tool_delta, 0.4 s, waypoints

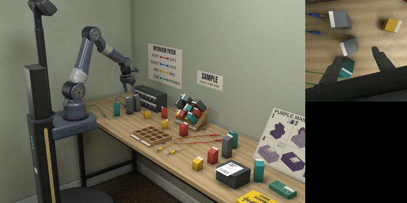R -170 702 2352, 12 98 14, 74 0 -67, 69. Base. Camera 884, 0 31 95, 100 1 0

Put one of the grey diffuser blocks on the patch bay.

R510476520501503498500 B500500500
